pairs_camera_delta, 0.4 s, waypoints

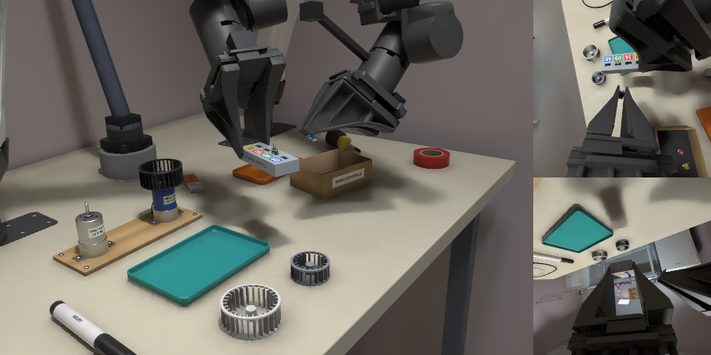R -20 -40 688, 36 88 -31, 88 -21 43, 34. L 55 -66 681, -53 82 -23, -37 3 93, 10. Camera 325, -4 -93 -36

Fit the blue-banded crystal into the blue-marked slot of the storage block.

R: position x=+5 y=-2 z=+5 rotation rx=+0.2 ry=+0.3 rz=+0.2 grip=-10 | L: position x=-15 y=-14 z=-20 rotation rx=+2.7 ry=-8.2 rz=+12.8 grip=-1
